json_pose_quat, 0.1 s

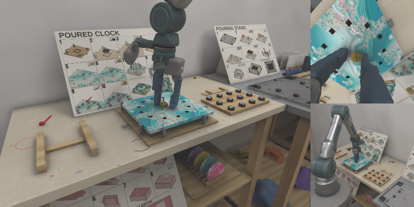R 603 37 40, 11 2 -99, 97 21 12, 39. Base. Camera 253 497 280, 57 -72 -39, -79 -62 -2
{"arm": {"position": [0.603, 0.037, 0.040], "rotation": [0.039, 0.628, 0.776, 0.043], "gripper": 0.039}, "base": [0.000, 0.000, 0.000]}

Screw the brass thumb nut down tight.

{"arm": {"position": [0.599, 0.044, 0.040], "rotation": [0.027, 0.422, 0.905, 0.051]}}
